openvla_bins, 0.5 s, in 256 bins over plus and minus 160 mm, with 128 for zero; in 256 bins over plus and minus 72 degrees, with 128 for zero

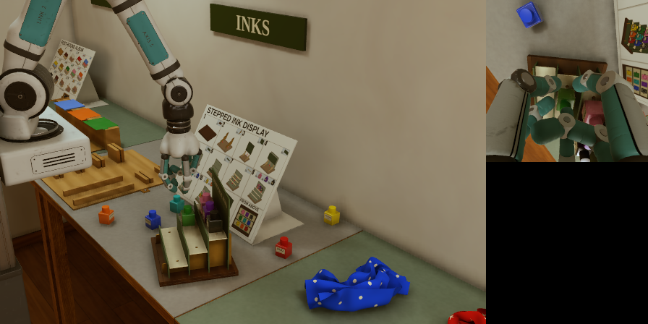R -159 59 1409, 1 93 36, 84 19 -52, 30, tips 0 -25 147, 23 -7 146, -12 -17 93, -14 19 147, -23 -7 147. Base. Camera 1617, 0 -92 -38

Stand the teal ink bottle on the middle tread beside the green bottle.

114 125 201 127 165 139 49 128 128 128 128 128 128 128 128 128 128 128 128 128 128 128 128 128 128
